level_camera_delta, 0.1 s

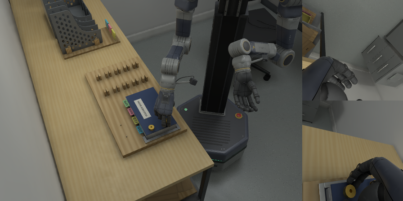R 38 1003 765, 0 100 1, -23 1 -97, 29, tips 15 25 124, 24 70 126, 6 69 125, -10 40 61, -22 41 55. L 372 863 722, 16 -2 -99, 6 -100 3, 30, tips 15 -24 124, 21 -69 126, 4 -69 125, -13 -70 122, -28 -72 109. Base. Camera 1843, -3 75 66, 100 3 0

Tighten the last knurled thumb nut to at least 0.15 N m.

R499500499499450500501t500500500i500500500m500500500r500500502l501498504 L500500500500500500501t500500500i500500500m500500500r500500500l500500500 B500500500
